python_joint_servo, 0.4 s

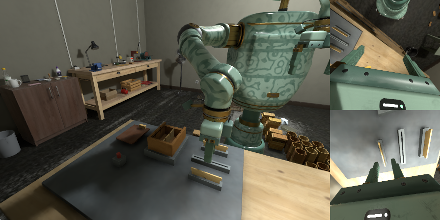R joints 93 47 -115 66 123 -79 -26, 538 -401 979, 0 0 -100, -91 41 0, 34. L joints 115 7 -96 102 -100 100 -118, 347 -40 1187, 0 0 -100, 0 100 0, 110. Torso joints 428. Base. Camera 887 -514 1274, -91 -5 -41, -5 100 -1
right.servo_j([1.627, 0.820, -2.007, 1.155, 2.149, -1.387, -0.454])
right.gripper.move(0.034)
left.servo_j([2.008, 0.115, -1.670, 1.780, -1.748, 1.740, -2.053])
left.gripper.move(0.110)
torso.move(0.428)
base.move(0.000, 0.000, 0.000)

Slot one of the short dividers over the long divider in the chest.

right.servo_j([1.504, 0.698, -1.971, 0.977, 2.138, -1.321, -0.521])
